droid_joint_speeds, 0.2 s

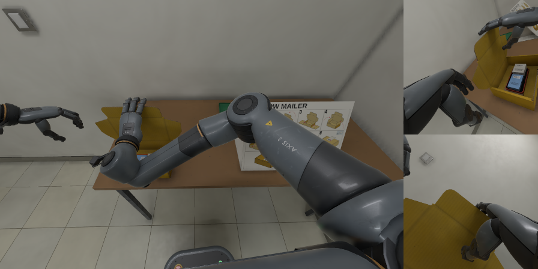R joints 87 8 -103 88 5 -98 121, 570 182 971, 74 -4 -67, 67 -4 74, 96, tips 14 15 123, 32 132 107, 6 134 116, -20 129 111. L joints 86 95 -118 79 -8 47 96, 570 429 957, 3 -18 -98, -76 64 -14, 52, tips 17 -12 124, 27 -81 124, 6 -81 125, -16 -81 121. Torso joints 626. Base. Head -7 49. Camera 128 -9 1378, 66 -8 -75, -12 -99 0

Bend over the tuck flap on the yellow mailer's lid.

[-0.04, -0.09, -0.14, -0.06, -0.12, -0.07, 0.13, 0.00, 0.000, 0.000, 0.000, -0.002, -0.005, 0.001, 0.000, 0.009, -0.006, 0.000, 0.012, -0.013, 0.00, 0.00, 0.00, 0.00, 0.00, 0.00, 0.00, 0.45, 0.000, 0.000, 0.000, 0.000, 0.000, 0.000, 0.000, 0.000, 0.000, 0.000, 0.000, 0.000, -0.002, 0.000, 0.000, 0.00, 0.00, 0.00]
